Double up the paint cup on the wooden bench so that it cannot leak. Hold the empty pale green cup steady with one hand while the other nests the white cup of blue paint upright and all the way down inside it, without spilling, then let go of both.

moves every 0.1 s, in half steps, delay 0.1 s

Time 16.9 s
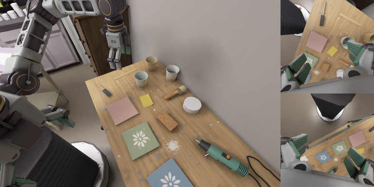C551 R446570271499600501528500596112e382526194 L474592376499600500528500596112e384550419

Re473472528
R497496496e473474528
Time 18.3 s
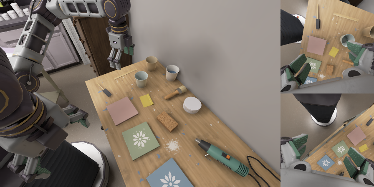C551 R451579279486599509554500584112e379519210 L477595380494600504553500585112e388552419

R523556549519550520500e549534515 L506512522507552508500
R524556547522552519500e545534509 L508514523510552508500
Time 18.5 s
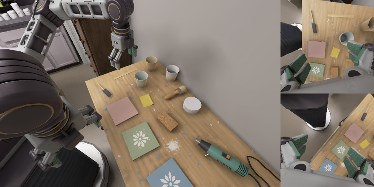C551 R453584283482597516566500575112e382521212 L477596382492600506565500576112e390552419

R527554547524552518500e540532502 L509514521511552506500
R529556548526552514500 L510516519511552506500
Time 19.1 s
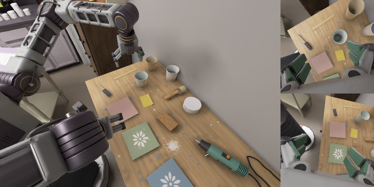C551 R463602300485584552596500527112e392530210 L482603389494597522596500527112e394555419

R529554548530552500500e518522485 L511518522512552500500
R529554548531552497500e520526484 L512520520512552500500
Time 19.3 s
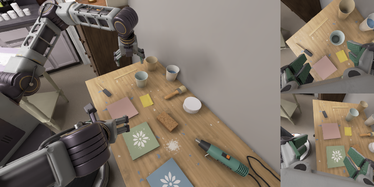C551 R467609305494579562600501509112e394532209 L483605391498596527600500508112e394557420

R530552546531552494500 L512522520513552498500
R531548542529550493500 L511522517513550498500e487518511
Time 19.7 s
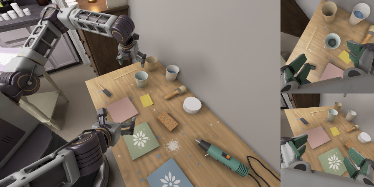C551 R474621315522564574596501471112e399538206 L486611396510594533595500470112e391562423

R524544539523546487500 L509524516510544494500
R525542537522544485500 L509526516510542494500
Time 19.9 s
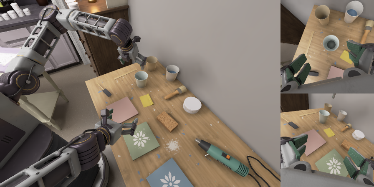C551 R478627321540555573588501452112e404545206 L488615398520592534587500450112e387563425

R524540536520542484500e551588507 L507526516508540493500
R524542536519542483500e551600519 L508530511508542493500
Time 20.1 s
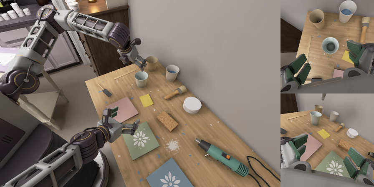C551 R480631324550549571581500442112e407549206 L489617400525591534581500441112e385563425

R525542534517542482500 L509534512507542492500
R523538533515540481500 L509542512506540494500
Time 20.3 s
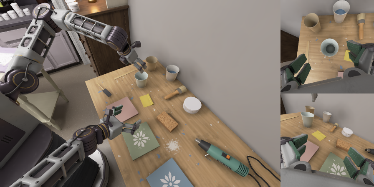C551 R483636328563542565571500430112e412559208 L490621401532589532570500429112e381561425

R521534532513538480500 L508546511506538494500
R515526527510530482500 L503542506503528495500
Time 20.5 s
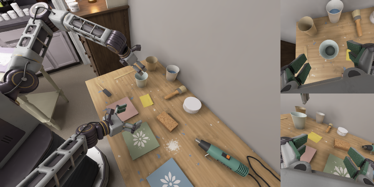C551 R486641331575535557561500420112e416569213 L492626403538588528559500419112e378561426

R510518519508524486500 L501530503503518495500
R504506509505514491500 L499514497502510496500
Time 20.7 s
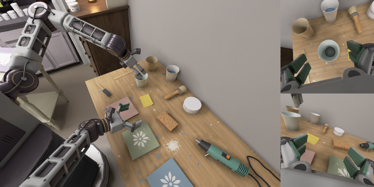C551 R488644334582529550552500415112e418576219 L492631404542587525551500414112e376560426

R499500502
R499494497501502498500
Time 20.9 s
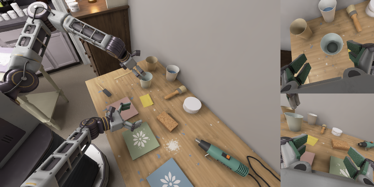C551 R489645335584526547548500412112e419580222 L492632403544586524548500412112e375560426

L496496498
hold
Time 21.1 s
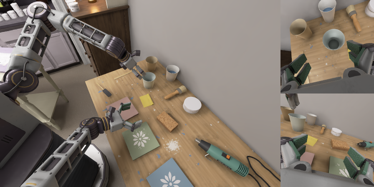C551 R489645335585526546548500412112e419580223 L492632403544586525548500412112e375560426

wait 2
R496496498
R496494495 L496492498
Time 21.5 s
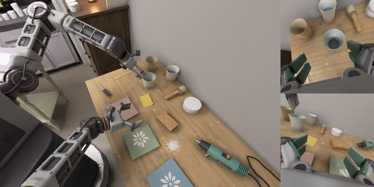C551 R489645335585526546548500412112e419580223 L492632403544586525548500412112e375560426

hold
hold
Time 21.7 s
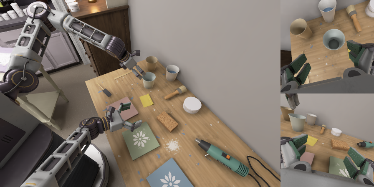C551 R489645335585526546548500412112e419580222 L492632403544586525548500412112e375560426

hold
L514498496
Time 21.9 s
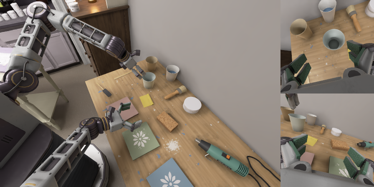C551 R489645335585526546548500412112e419580222 L492632403544586525548500412112e375560426

L532502492
L554514489
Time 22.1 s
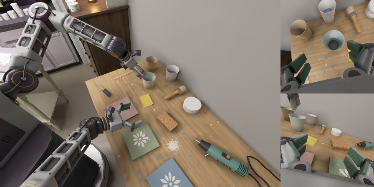C551 R488644335585526546548500412112e419580222 L496632403544586524548500412112e378562426

L569526490
L558544498
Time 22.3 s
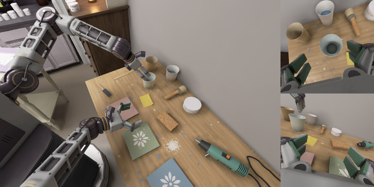C551 R489645335585526546548500412112e419580222 L503635402544587524548500412112e386570427

L538552505
L521544507
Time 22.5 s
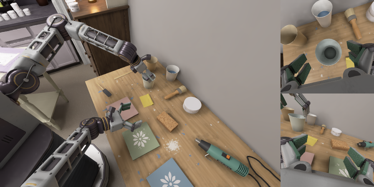C551 R489645335585526546548500412112e419580222 L507640402543587524549500413112e389573427

L511532506
R496496498 L505516503
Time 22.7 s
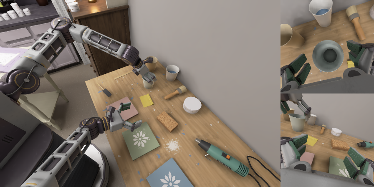C551 R489645335585526546548500412112e419580222 L509645403544587524548500413112e392577428

hold
L498496499
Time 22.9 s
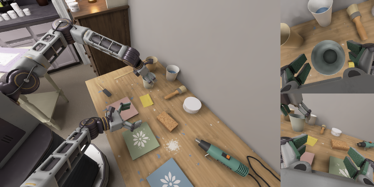C551 R489645335585526546548500412112e419580222 L510647403544586525548500412112e393579428

hold
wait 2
L496496498500500500472
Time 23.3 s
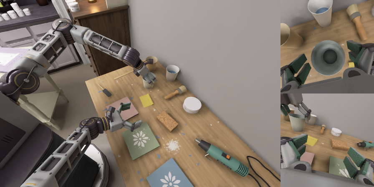C551 R489645335585526546548500412112e419580222 L510647403544586525548500412112e393579428

hold
hold
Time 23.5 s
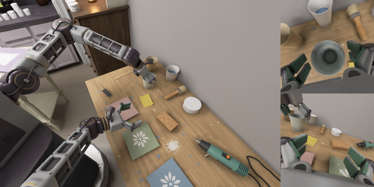C551 R489645335585526546548500412112e419580222 L510647403544586525548500412110e393579428

hold
hold
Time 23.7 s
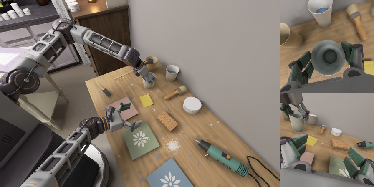C551 R489645335585526546548500412112e419580222 L510647403544586525548500412087e393579428

hold
hold
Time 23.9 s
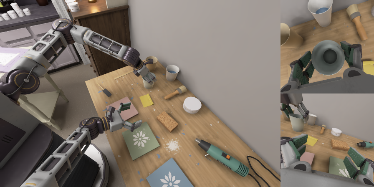C551 R489645335585526546548500412112e419580222 L510646403544586525548500412086e393579428

hold
L498488499
L497474496
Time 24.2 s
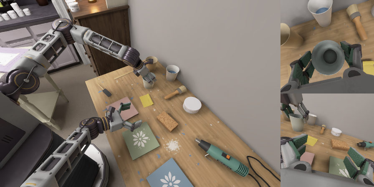C551 R489645335585526546548500412112e419580222 L510646403544586524548500412086e393579428

L496466477
L493468446
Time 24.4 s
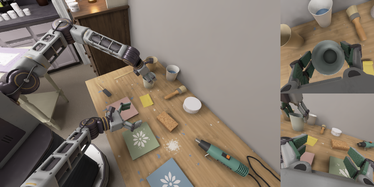C551 R489645335585526546548500412112e419580222 L510644403544586524548500412086e392579428

L491476417
L492488407
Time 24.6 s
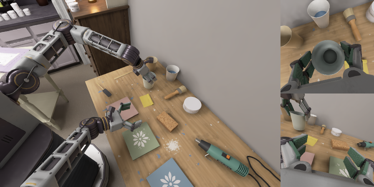C551 R488645335585526546548500412112e419580222 L510641398544586524548500412086e394581428

L491494399
L490496401
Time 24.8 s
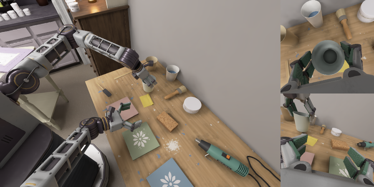C551 R488645335585526546548500412112e419580222 L509640388544586524548500412086e398589427

L492496402
L491498399
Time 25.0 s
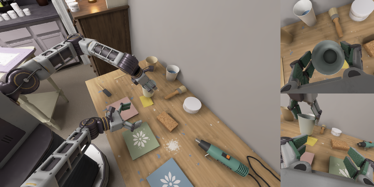C551 R489645335585526546548500412112e419580222 L508640378544586525548500412086e403600425

L491498399
L491496399
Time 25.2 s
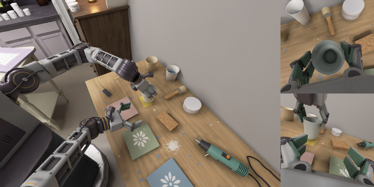C551 R489645335585526546548500412112e419580222 L508640367544587524548500412086e410611420

L491504408
L492516423
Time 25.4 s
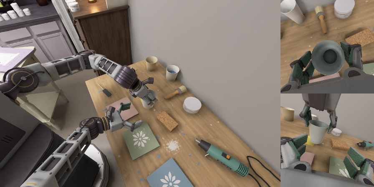C551 R489645335585526546548500412112e419580222 L507640356544586525548500412086e417618413

L494526449
L496528477498500499500
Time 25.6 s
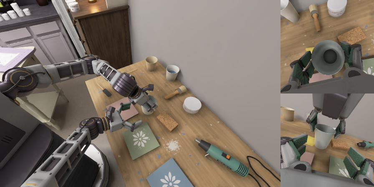C551 R489645335585526546548500412112e419580222 L506643346544586525548500412086e422624407

L498522495
hold
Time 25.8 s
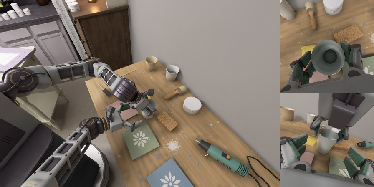C551 R489645335585526546548500412112e419580223 L506645345544586525548500412086e422624407

hold
hold
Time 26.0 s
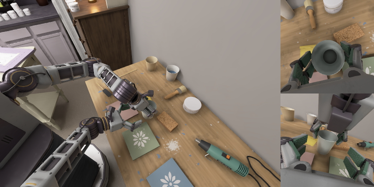C551 R488645335585526546548500412112e419580223 L506647345544586524548500412086e421624407

L496498498500500500526
hold
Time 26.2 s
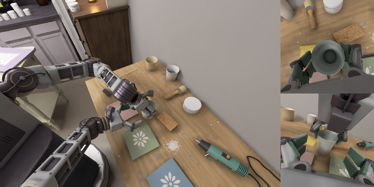C551 R489645335585526546548500412112e419580222 L506647345544586524548500412086e422624407

hold
hold
